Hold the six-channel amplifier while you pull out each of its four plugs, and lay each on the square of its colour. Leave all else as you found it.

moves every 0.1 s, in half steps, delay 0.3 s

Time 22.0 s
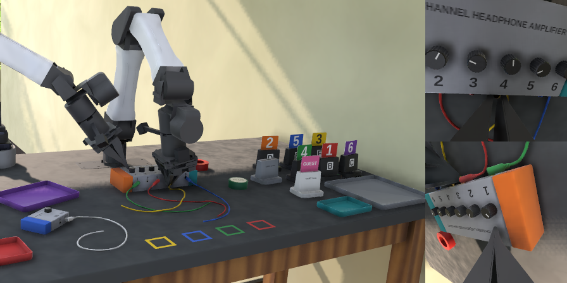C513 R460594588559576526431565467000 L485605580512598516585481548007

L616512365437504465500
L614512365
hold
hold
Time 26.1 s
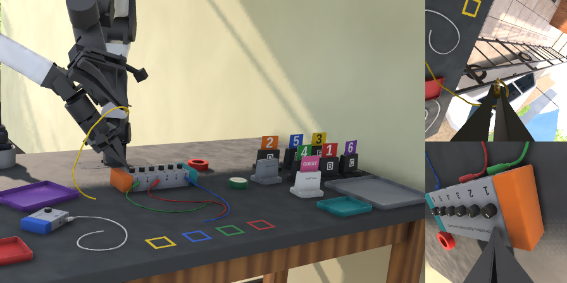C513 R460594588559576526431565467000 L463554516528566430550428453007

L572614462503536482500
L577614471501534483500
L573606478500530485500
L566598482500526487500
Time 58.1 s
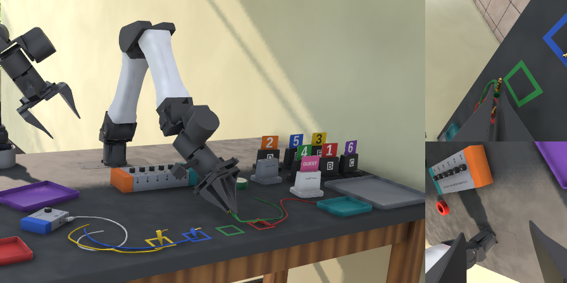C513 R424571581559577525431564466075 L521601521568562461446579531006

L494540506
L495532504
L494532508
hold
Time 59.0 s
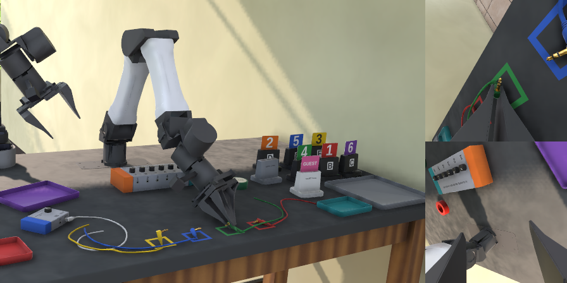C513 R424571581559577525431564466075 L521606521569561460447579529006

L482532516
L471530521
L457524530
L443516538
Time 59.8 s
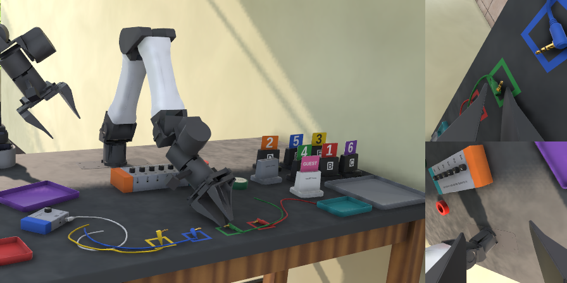C513 R424571581559577525431564466075 L516606524569561460446579529022

L426440435513562509500
L421436424511564509500
L419456424511558507500
L424486427509548508500
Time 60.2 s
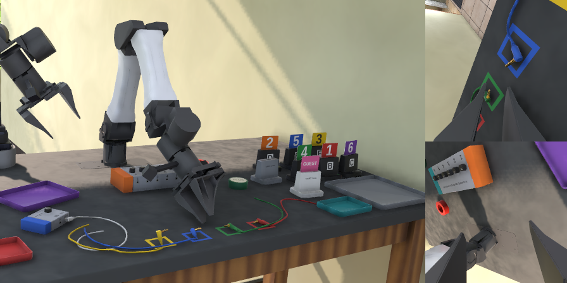C513 R424571581559577525431564466075 L504601517554566447454575548024

L435518442511538507500
L449532463510528505500
L466528479507518504500
L482516489
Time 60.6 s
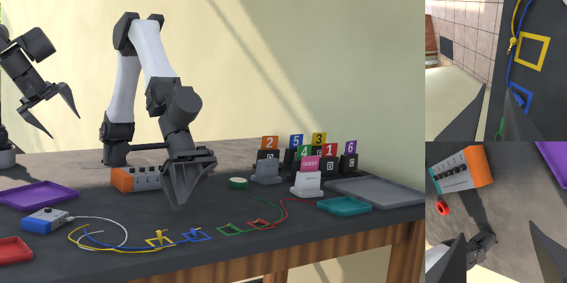C513 R424571581559577525431564466075 L490593503529571436471570565024

hold
hold
L493524485500500500500
L492544473
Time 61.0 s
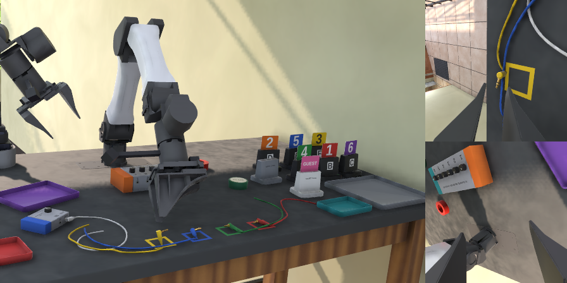C513 R424571581559577525431564466075 L485597500522574436476567570024

L495548470
L503536474
L506518479
L504506484498500499489
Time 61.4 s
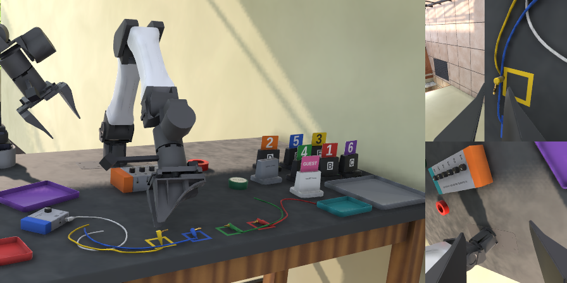C513 R424571581559577525431564466075 L484602497522574437476567570024

L502502491
hold
hold
L500504494500500500494
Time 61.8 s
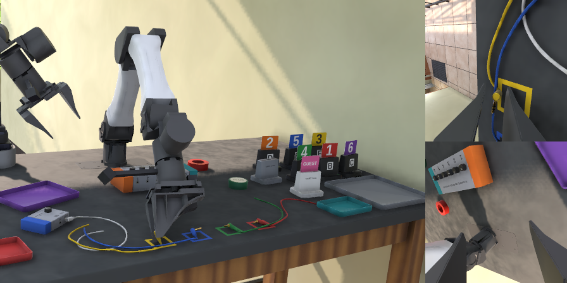C513 R424571581559577525431564466075 L485605495522574436476567570013

hold
L500504494500498500497
hold
hold
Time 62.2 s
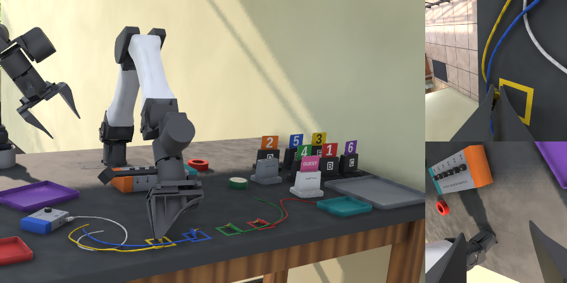C513 R424571581559577525431564466075 L485605495522574436476567570007

hold
L500496508486502496500
L501488523472504490500
L495492533467506487500
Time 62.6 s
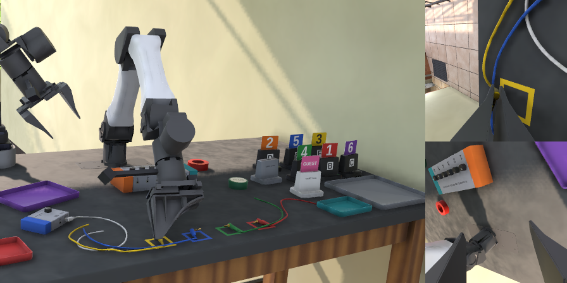C513 R424571581559577525431564466075 L485605495522574437476567570007

L500494529467504489500
L503504518
L502520512493498498500
L500522506502498499500
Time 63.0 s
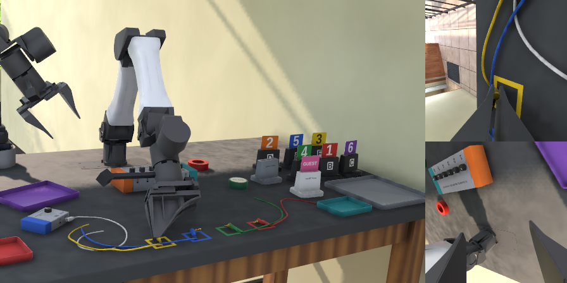C513 R424571581559577525431564466075 L484606499524562425481579559007

hold
hold
hold
L500520506505500503513
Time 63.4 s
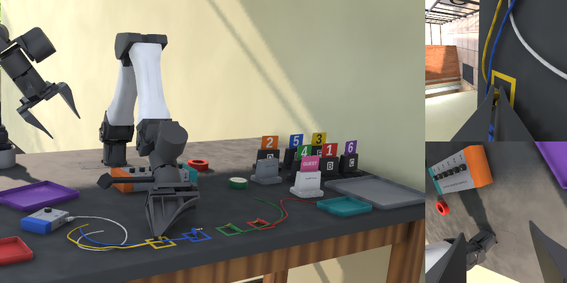C513 R424571581559577525431564466075 L485606500526556421483583553007

hold
hold
hold
L494522516
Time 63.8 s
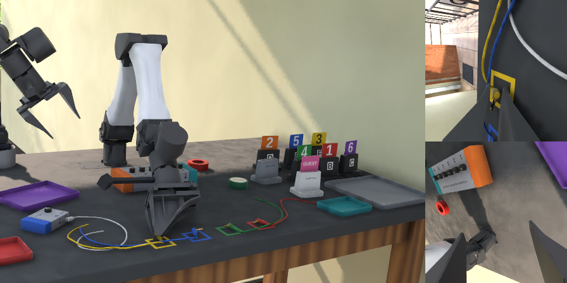C513 R424571581559577525431564466075 L485606500526555421483583552019

L492520528
L487514546
L478508565
L486492563507496508500
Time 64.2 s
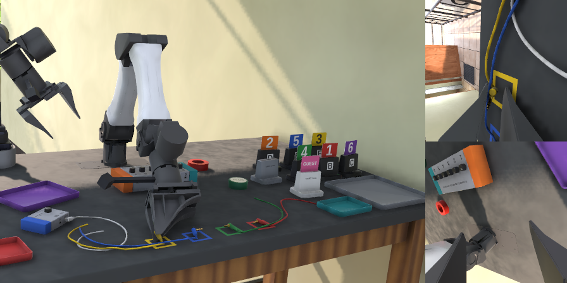C513 R424571581559577525431564466075 L485606500526554420483584552019

L501468544504488520500
L519440528499480530540
L529416520495474537540
L534404515493470540540
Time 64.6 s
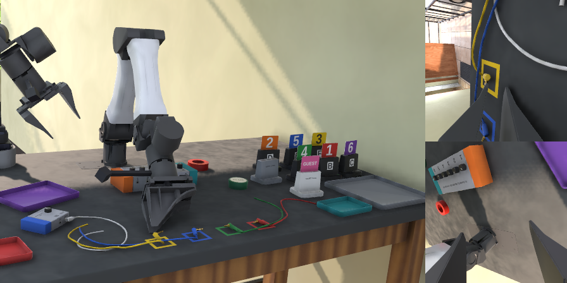C513 R424571581559577525431564466075 L483603509526558422477582553020

L533400511493470538522
L526414511493476531500
L520434511492482523500
L514456506494490514500
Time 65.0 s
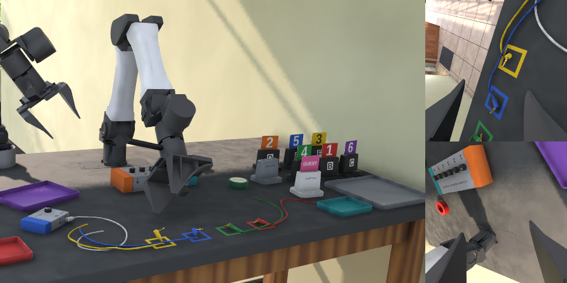C513 R424571581559577525431564466075 L488589513525563426447573544075

L507472502
L504480499497498503500
hold
hold
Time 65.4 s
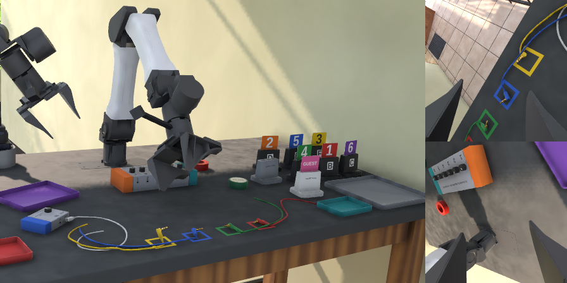C513 R424571581559577525431564466075 L491582515523564427436567538075

hold
hold
hold
L498492467494510481461
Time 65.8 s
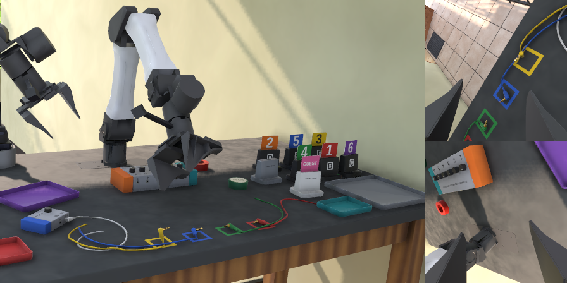C513 R424571581559577525431564466075 L491582515523564427436566538075

L495504437491520463500
L495516414489524451500
L489524414491526450500
L485530415492526452500
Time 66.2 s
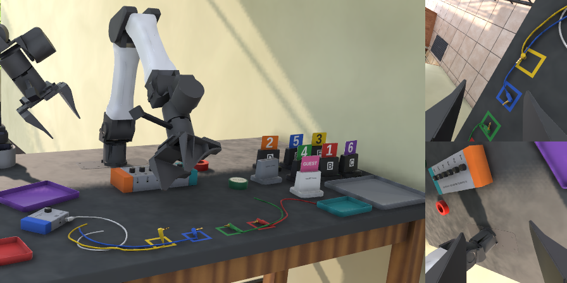C513 R424571581559577525431564466075 L490582510526559424446575540046

L488530420492524454500
L497532434495516468500
L504532453
L508534464
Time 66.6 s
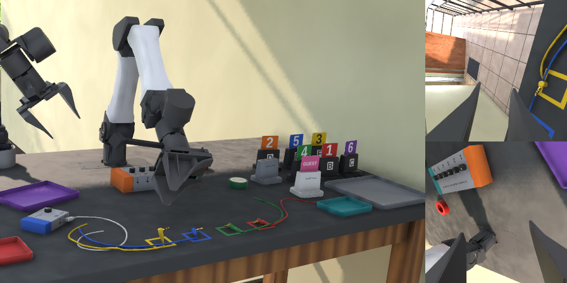C513 R424571581559577525431564466075 L488587494529546416479589541036

L507532469
L504524478
hold
hold
